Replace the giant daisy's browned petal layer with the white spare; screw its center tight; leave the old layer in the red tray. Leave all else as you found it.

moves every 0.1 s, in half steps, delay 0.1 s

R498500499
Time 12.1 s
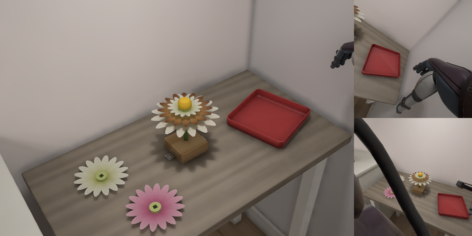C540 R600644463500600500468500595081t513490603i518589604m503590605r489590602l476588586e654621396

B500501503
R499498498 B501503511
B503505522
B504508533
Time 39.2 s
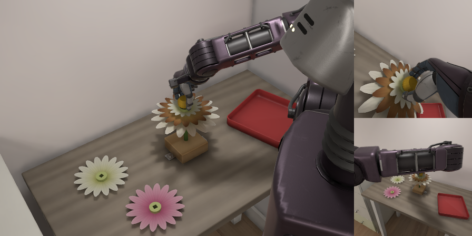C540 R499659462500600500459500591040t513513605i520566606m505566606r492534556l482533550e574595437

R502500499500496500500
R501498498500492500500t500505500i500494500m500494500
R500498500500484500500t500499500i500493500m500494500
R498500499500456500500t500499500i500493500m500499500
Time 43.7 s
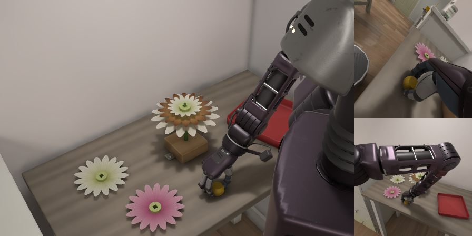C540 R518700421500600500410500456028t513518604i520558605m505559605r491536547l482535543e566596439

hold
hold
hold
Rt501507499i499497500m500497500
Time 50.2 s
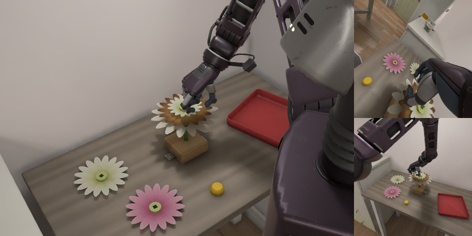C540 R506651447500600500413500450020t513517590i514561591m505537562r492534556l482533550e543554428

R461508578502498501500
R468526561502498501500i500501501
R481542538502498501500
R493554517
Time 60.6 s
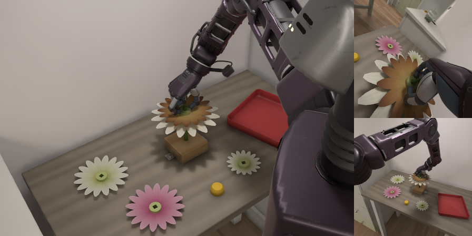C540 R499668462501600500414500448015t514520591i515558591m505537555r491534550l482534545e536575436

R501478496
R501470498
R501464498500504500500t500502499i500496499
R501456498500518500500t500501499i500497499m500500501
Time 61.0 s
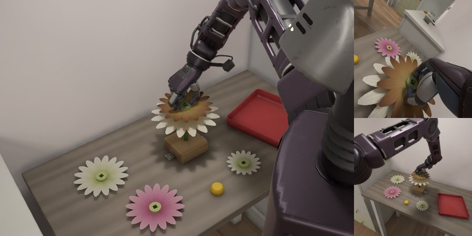C540 R499663462500600500414500449015t514520591i514558591m505537555r491535549l482534545e537571435

R506452500500532500500m500500502r500500501l500500501
R525458507500536500500
R545470517500538500500
R567488528500538500500
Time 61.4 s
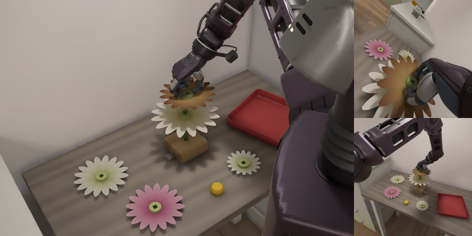C540 R504655464500600500404500472015t514520591i514558591m505537556r492535550l482534546e543562432

R582504534500538500500i501496499
R589514538500538500500t500502499e552510507
R591522539500538500500e548518508
R591528539501538498500m500500499e547526509
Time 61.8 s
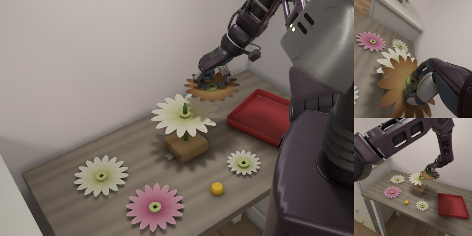C540 R522657472499600499400499499015t514520591i515558592m505537557r492535550l482534546e555563433

R589532538502538499500i500495498r500500499l501500499e545530509
R585536537502536499500
R583542536500536500500
R581546536500538500500m500500499
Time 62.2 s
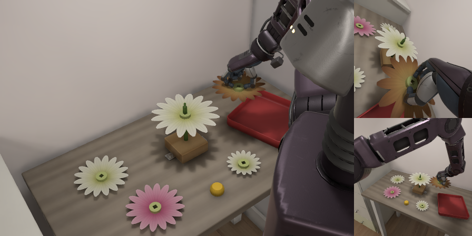C540 R540665480499600500404500526015t514520591i514558591m505537556r492535549l482534545e564570435

R580552533501538498500
R574558532502538499500
R568562530502538499500
R554562522501538498500
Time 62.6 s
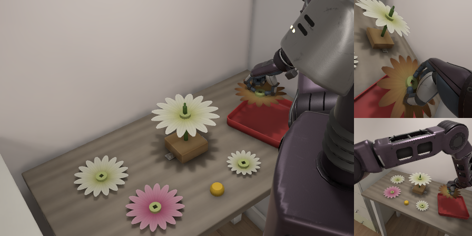C540 R556677487500600500414500552015t514520591i514557591m505537555r492535549l482534545e572582436

R539560515500538500500
R521548508502538501500
R508534502502536499500
R501518498501522498500
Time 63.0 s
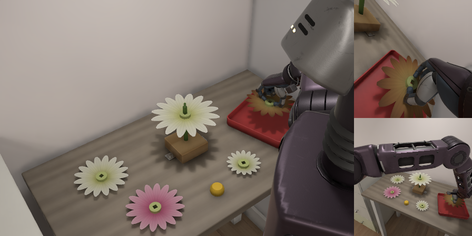C540 R562688490500600500432500573015t514520591i514557591m505537555r492535549l482534545e575590436

R499504498
hold
hold
R497512497
R497528497
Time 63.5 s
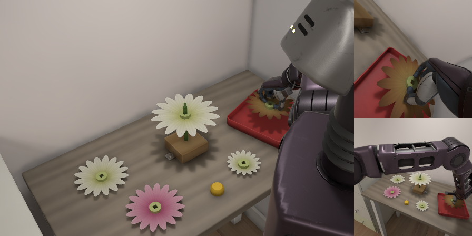C540 R562689490500600500434500575015t514520591i514557591m505537555r492535549l482534545e576591436

R497542495
R499544498
R499538498
R499526498
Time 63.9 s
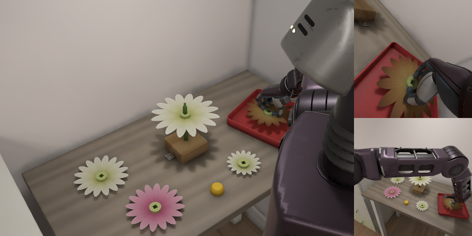C540 R562697490500600500434500575015t514520591i514557591m505537555r492535549l482534545e578600436

R499514498
R499506498
R499504498
hold
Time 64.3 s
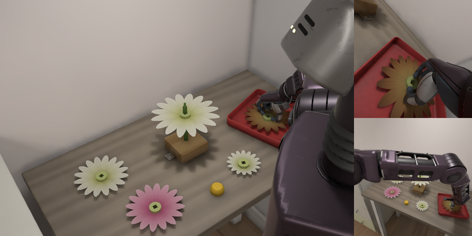C540 R562701490500600500434500575015t514520591i514557591m505537555r492535549l482534545e579603435

hold
Rt499505499i501493498
Rt500513495i502486493m500500501
Rt502522490i505479488
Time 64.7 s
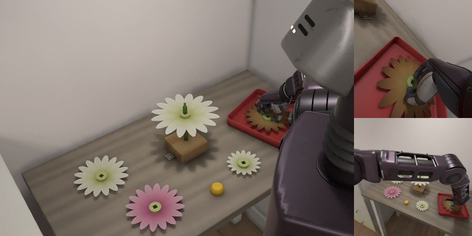C540 R562701490500600500434500575015t514520591i514557591m505537555r492535549l482534545e579603435

R499500496t503525488i505477485m500501499r500501499l500500499
Rt503526487i505476485r500501498
Rt501515494i503485493m500500499r500500499
R499498498t500502499i500499499m500499501r500499501l500500501
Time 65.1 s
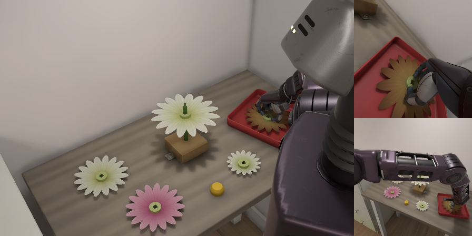C540 R562701490500600500434500575015t513520591i515557591m505538554r492536548l482534544e579603435

R499494498t500498500i499502500
R499488498t500496500i499504500
R499476496t499495500i499504500
R499460496t500497500m500500502r500500502l500500501e499460504
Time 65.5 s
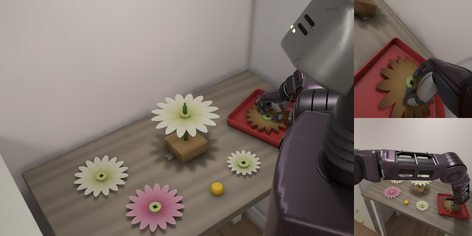C540 R562698490500600500434500575020t513516591i514561591m505537555r492535549l482534545e578600435

R495438494m500500504l500499503
R490418493i500501500m500500505e499420498
R481406488500498500500m500500504r500500502l501499503
R466400482t500501499m500500503
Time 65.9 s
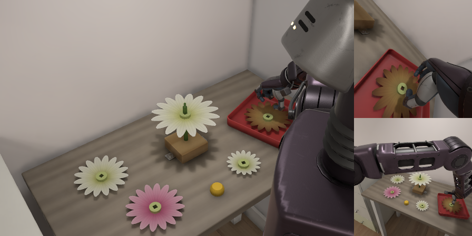C540 R560683489500600500434500575022t513515591i514563591m505537560r492535552l482533548e578584435

R448404472500496500500r500500502
R431416466r500500502l500500501
R422428461500496500500l500500501
R414438459
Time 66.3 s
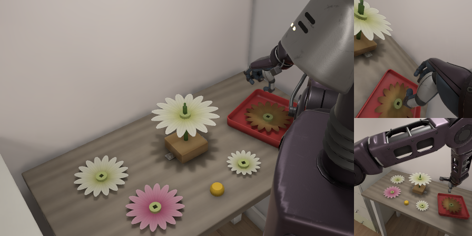C540 R547665483500600501432500573021t513516590i514563591m505537562r492535554l482533550e578567430

R410448458498496499500r500499501
R411460456
R409468453500496500500
R405472454
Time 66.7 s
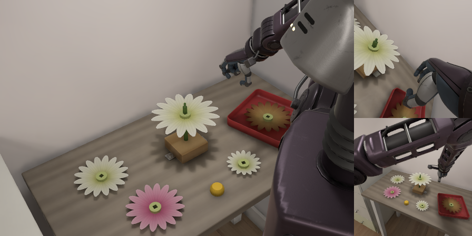C540 R529655475500600500430500572021t513516590i514563591m505537562r492534555l482533550e586568427

R403476453500498500500
R397480452500498500500
R397486452499496502500
R395492451
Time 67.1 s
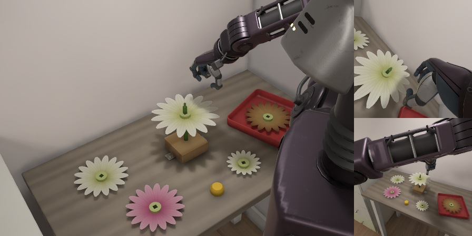C540 R508651465500600500429500570021t513516590i514563591m505537562r492534555l482533550e583577432

R397500452500498500500
R399506452500498500500
R399510452500496500500
R399516452
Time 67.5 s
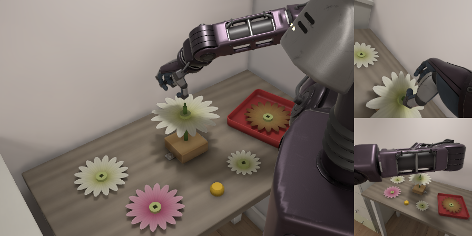C540 R486652455500600500428500569021t513516590i514563591m505537562r492534555l482533550e571600438

R399524452500498500500
R401532453500498500500e403588491
R405538454e406560487
R409546455502498501500e409550482
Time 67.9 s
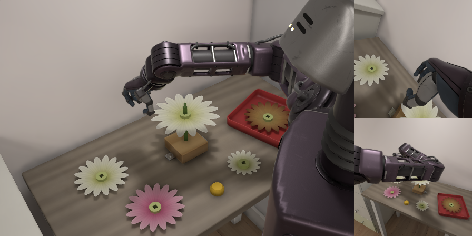C540 R465658446500600500427501568021t513516590i514563591m505537562r492534555l482533550e550619436

R416556459502496501500
R424568461
R429578465
R442590471499498502500
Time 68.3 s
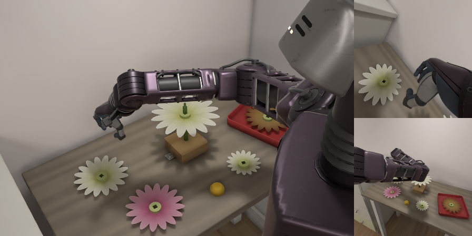C540 R448672438501600500426500567021t513516590i514563591m505537562r492534555l482533550e534630430

R457594477
R473592486
R486582492502500501500
R497562495
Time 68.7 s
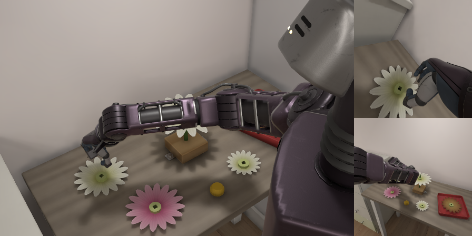C540 R441691435501600500425500566021t513516590i514563591m505537562r492534555l482533550e527638422

R501540498
R502520499
hold
hold
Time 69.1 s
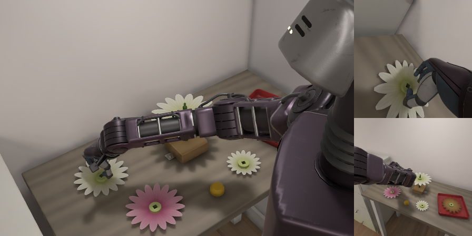C540 R441696435500600500425500566021t513516590i514563591m505537562r492534555l482533550e526640420

hold
hold
hold
R502496499
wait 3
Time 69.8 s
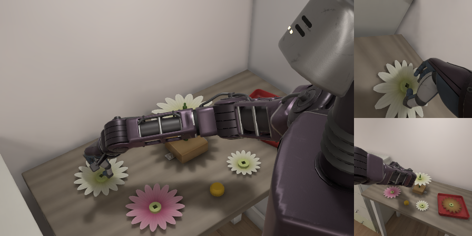C540 R442696435500600500425500566021t513516590i514563591m505537562r492534555l482533550e526640420

R501512496500498500500
R501524496
R501528496
R501522496
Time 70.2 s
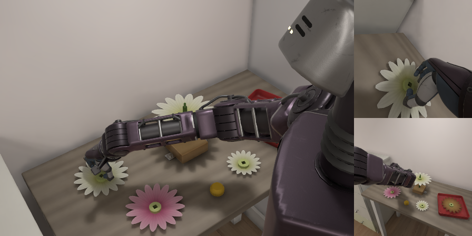C540 R442700435500600500424500565021t513516590i514563591m505537562r492534555l482533550e526642419

R503514497
hold
hold
Rt501505500i501495500
R500500500
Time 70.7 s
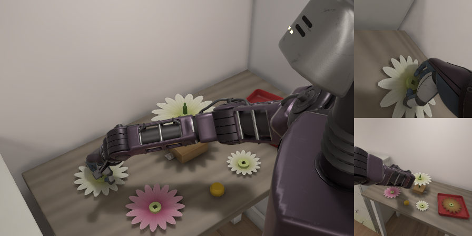C540 R442702435500600500424500565021t513516590i514562591m505537562r492534555l482533550e526642418

R498502499
R499504498t500500501i499500500
R501504498t500500499i500498500
Rt500502499i500497499m500500497r500500498l500500498
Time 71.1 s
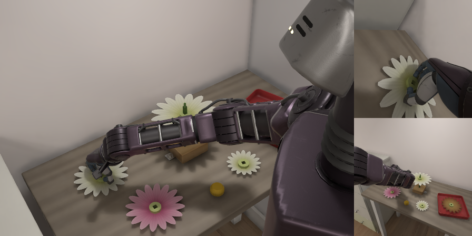C540 R442702435500600500424500565016t514519590i514558591m505537562r492534555l482533550e526642418

Rt501503499i501496499
Rr500500497l501500498
Rm500500497l501500498
Rr500500498
hold
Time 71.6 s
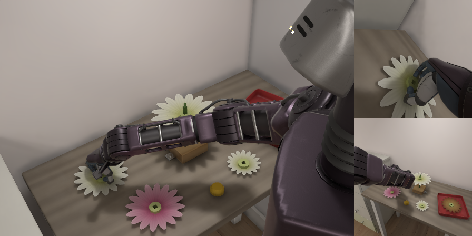C540 R442702435500600500424500565015t514520590i515558591m505537557r492533551l483533547e526642418

Ri500496499m500500498r500501498l500501498
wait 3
R501500498r499501499l500501499
R501498498
R501492498
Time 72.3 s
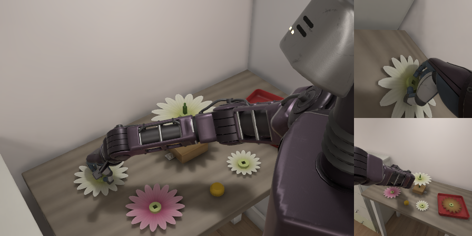C540 R442702435500600500424500565015t514520590i514558591m505537555r492535549l482534544e526642418

R501484498
R501476498
R502468499500502500500
R502458501500506500500
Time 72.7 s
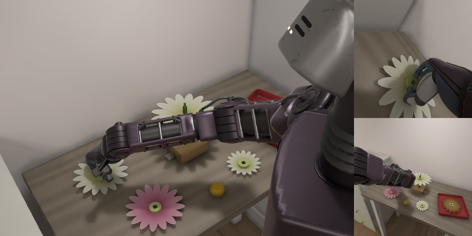C540 R442699435500600500425500566015t515520590i514558591m505537555r491535549l482535544e527641420

R508440502500508500500
R515424504500508500500
R528410512500510500500
R543402518500512500500
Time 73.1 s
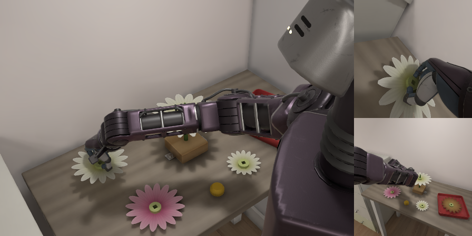C540 R444685436500600500428500570015t515520590i514558591m505537555r491535549l482535544e530636425

R559408525500512500500e549444545
R574418532500512500500e564422554
R583432536500512500500e572412552
R592446541499514498500t499503499e582420540
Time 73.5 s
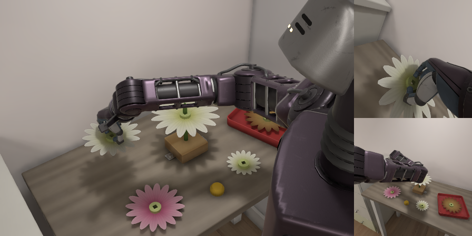C540 R457667442499600501435499576015t515520590i514558591m505537555r491535549l482535544e543622435

R600460543499514498500e590432526
R603468546498514499500e593430516
R603478546500512500500e598432507
R601488546500510500500
